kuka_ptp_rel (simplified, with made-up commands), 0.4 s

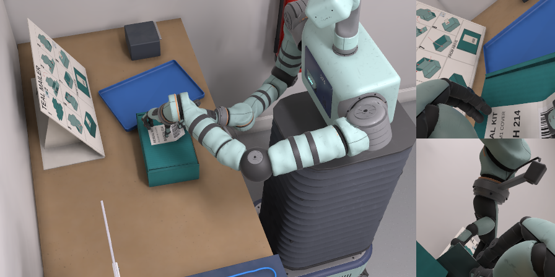R joints 4 13 -35 115 -73 -50 98, 483 -120 898, 91 -7 -40, 40 -3 91, 0, tips 13 35 103, 17 42 105, 7 42 105. L joints 83 17 -65 70 80 -65 36, 555 -124 899, 0 0 -100, -61 79 0, 49, tips 12 -8 105, 18 -70 106, 3 -70 105. Torso joints 228. Base. Camera 793 1074 2307, -20 -61 -77, -96 29 2

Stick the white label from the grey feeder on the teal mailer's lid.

R: PTP_REL {A1 0.07, A2 0.01, A3 0.07, A4 -0.09, A5 0.07, A6 0.04, A7 0.02}
R: GRIP(0.1)
R: SET_thumb({thumb_x 0.0, thumb_y -2.3, thumb_z 1.6})
R: SET_index({index_x 0.1, index_y 1.4, index_z 0.8})
L: PTP_REL {A1 -1.33, A2 -1.41, A3 -0.61, A4 -1.95, A5 -1.69, A6 1.92, A7 -1.23}
L: GRIP(49.8)
